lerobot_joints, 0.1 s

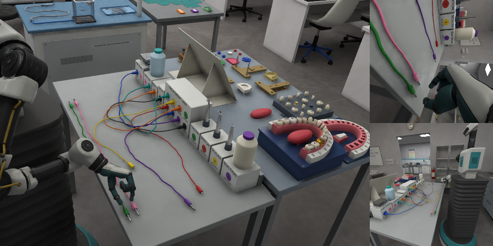R joints -44 21 123 -43 -66 31, 184 -432 65, -18 -68 -71, 97 -26 0, 13, tips 15 27 125, 15 66 126, 7 44 74, -10 40 66, -22 39 60. Torso joints 430. Base. Camera -346 -1171 1022, 60 56 -57, 73 -68 9
{"j1.pos": -44.4, "j2.pos": 21.1, "j3.pos": 122.8, "j4.pos": -42.7, "j5.pos": -66.0, "j6.pos": 31.1, "grip.pos": 14, "thumb_x.pos": 14.9, "thumb_y.pos": 26.8, "thumb_z.pos": 124.8, "index_x.pos": 15.1, "index_y.pos": 66.4, "index_z.pos": 125.5, "middle_x.pos": 6.6, "middle_y.pos": 44.0, "middle_z.pos": 73.8, "ring_x.pos": -10.1, "ring_y.pos": 40.5, "ring_z.pos": 66.4, "little_x.pos": -21.5, "little_y.pos": 38.8, "little_z.pos": 59.9, "t1.pos": 429.9, "forward.pos": 0.0, "left.pos": 0.0, "turn_left.pos": 0.0}

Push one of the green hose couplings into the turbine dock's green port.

{"j1.pos": -44.2, "j2.pos": 20.6, "j3.pos": 122.2, "j4.pos": -43.1, "j5.pos": -65.5, "j6.pos": 31.1, "grip.pos": 14, "thumb_x.pos": 14.8, "thumb_y.pos": 26.8, "thumb_z.pos": 124.8, "index_x.pos": 14.7, "index_y.pos": 66.2, "index_z.pos": 125.1, "middle_x.pos": 6.6, "middle_y.pos": 44.1, "middle_z.pos": 73.6, "ring_x.pos": -10.1, "ring_y.pos": 40.5, "ring_z.pos": 65.9, "little_x.pos": -21.4, "little_y.pos": 38.7, "little_z.pos": 59.8, "t1.pos": 429.9, "forward.pos": 0.0, "left.pos": -0.1, "turn_left.pos": 0.0}
